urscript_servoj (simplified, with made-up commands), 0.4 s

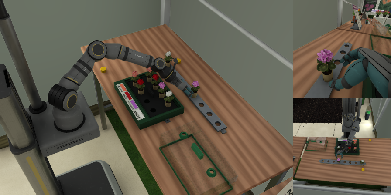R joints -34 60 -51 78 -7 25 123, 676 -93 72, 64 -1 -77, -1 -100 0, 52, tips 12 7 105, 17 71 105, 3 72 105. Torso joints 532. Base. Camera -7 -993 1116, 31 64 -70, 90 -44 -1
servoj([-0.5881, 1.0463, -0.8952, 1.3650, -0.1154, 0.4448, 2.1507])
rq_move(91)
set_thumb([0.012, 0.007, 0.105])
set_index([0.017, 0.071, 0.105])
set_middle([0.003, 0.072, 0.105])
set_torso([0.532])
set_base([0.000, 0.000, 0.0000])

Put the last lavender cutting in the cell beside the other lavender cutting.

servoj([-0.5440, 1.0797, -0.8720, 1.3160, -0.1048, 0.4351, 2.1440])
rq_move(90)
